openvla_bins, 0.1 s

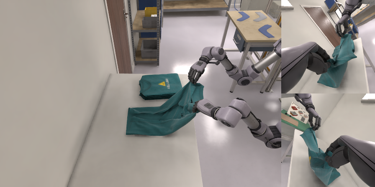R 360 -77 1216, -23 90 37, -62 16 -77, 0, tips 16 47 120, 22 63 126, 5 62 126, -12 56 122, -30 55 110. L 331 94 1029, -15 41 90, 45 84 -31, 0, tips 14 -49 119, 22 -61 126, 5 -62 126, -11 -54 122, -30 -55 109. Base. Camera 1868, -6 -74 -67

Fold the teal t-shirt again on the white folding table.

127 125 125 128 128 128 0 128 128 128 128 128 128 128 128 128 128 128 128 128 128 128 127 125 125 129 128 129 0 128 128 128 128 128 128 128 128 128 128 128 128 128 128 128 128 128 128
